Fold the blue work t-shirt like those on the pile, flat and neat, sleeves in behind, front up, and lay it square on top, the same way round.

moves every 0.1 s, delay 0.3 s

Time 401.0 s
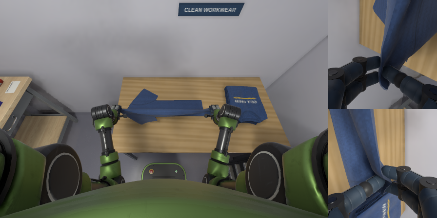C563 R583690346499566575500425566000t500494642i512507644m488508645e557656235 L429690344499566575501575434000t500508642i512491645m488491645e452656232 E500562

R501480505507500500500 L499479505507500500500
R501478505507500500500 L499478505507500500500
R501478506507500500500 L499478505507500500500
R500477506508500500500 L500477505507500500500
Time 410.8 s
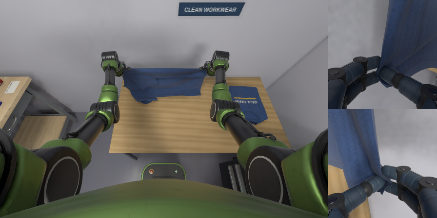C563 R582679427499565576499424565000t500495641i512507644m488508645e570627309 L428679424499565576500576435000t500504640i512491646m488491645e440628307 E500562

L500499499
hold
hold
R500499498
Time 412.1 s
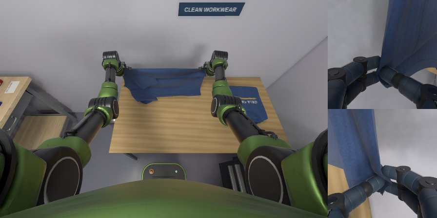C563 R582681429499567575499425567000t500495641i512507644m488508645e570623313 L428681426499566575500575434000t500504640i512491646m488491645e440625310 E500562

hold
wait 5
R500494496 L500495496
R500490493501501500500 L500490493501500499500
R500487490502501500500 L500486490502500499500
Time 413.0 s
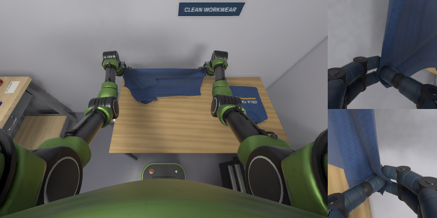C563 R582681429499567575499425567000t500495641i512507644m488508645e570623313 L428681426499566575500575434000t500504640i512491646m488491645e440625310 E500562

R500485488503500500500 L499485488502500500500
R500483488503500500500 L500484488503500500500
R500483487503500500500 L500483487503500500500
R500482487503500500500 L500482487503500500500
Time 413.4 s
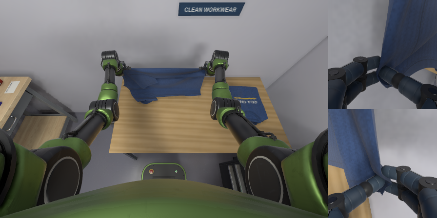C563 R582679427499566575499425566000t500495641i512507644m488508645e570625310 L428678424499566576501576434000t500504640i512491646m488491645e440627308 E500562

R500481487503500500500 L500482486503500500500
R500480486504500500500 L500480486504500500500
R500479485504500500500 L500480485504500500500
R500479483504500500500 L500478484504500500500
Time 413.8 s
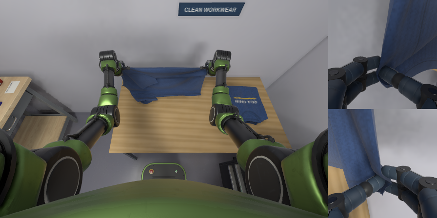C563 R582673423499563578499422563000t500495641i512507644m488508645e570631306 L428673421499563578501578437000t500504640i512491646m488491645e440632303 E500562

R501478483504500500500 L500478483504500500500
R501478482505500500500 L500478482505500500500
R501478482505500500500 L500478482505500500500
R500477481505500500500 L500478481505500500500
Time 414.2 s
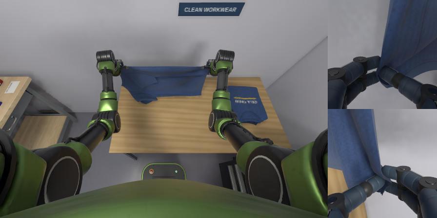C563 R582666418499559580499420559000t500495641i512507644m488508645e569635300 L428666416499560580501580441000t500504640i512491646m488491645e441636298 E500562

R500477480505500500500 L499477481505500500500
R500477480506500500500 L499477480506500500500
R500477480506500500500 L499476479506500500500
R500476479507500500500 L500476479507500500500
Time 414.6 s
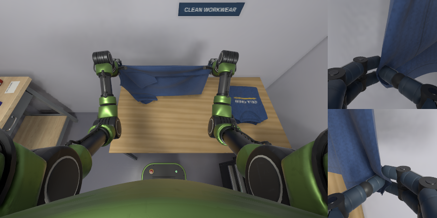C563 R582658413499555584499416555000t500495641i512507644m488508645e569639295 L428658410499555584501584445000t500504640i512491646m488491645e441640293 E500562

R500475479507500500500 L500476479507500500500
R500476478507500500500 L500476479507500500500
R500476479507500500500 L500476478507500500500
R500477478508500500500 L500476478507500500500
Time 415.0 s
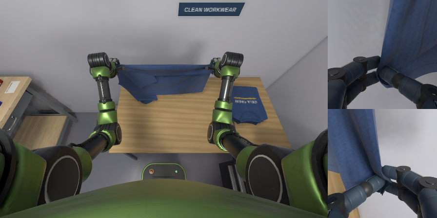C563 R582651407499549587499413549000t500495641i512507644m488508645e569643289 L428651405499550587501587450000t500504640i512491646m488491645e442644287 E500562

R501477478508500500500 L500477478508500500500
R501477478508500500500 L500477478508500500500
R500478477507500500500 L500478477508500500500
R500479477507500500500 L500479477507500500500
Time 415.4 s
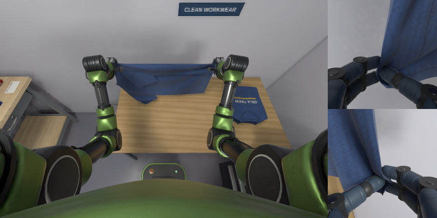C563 R582642399499541591500409541000t500495641i512507644m488508645e568647283 L428642397499541591501591459000t500504640i512491646m488491645e442647281 E500562

R500481477507500500500 L500481477507500500500
R500482477507500500500 L500483477507500500500
R500484477507500500500 L500484477507500500500
R500486477507500500500 L500485477507500500500
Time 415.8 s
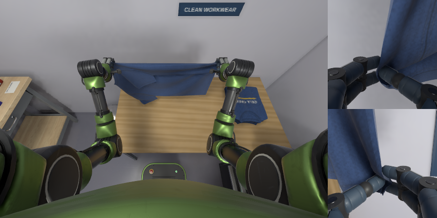C563 R582635392499533594500406533000t500495641i512507644m488508645e568649277 L428635390499533594501594467000t500504640i512491646m488491645e443650275 E500562

R500487477507500500500 L500487476507500500500
R500488476507500500500 L500488476507500500500
R500489476506500500500 L500489476506500500500
R500490476506500500500 L500490477505500500500
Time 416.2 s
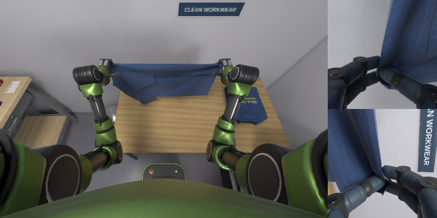C563 R583629385499525597500403525000t500495641i512507644m488508645e567652270 L428629382499525597501597475000t500504640i512491646m488491645e444652268 E500562

R500491477505500500500 L500491477505500500500
R500492478505500500500 L500492478505500500500
R500493479505500500500 L500493478505500500500
R500494479505500500500 L500493479505500500500
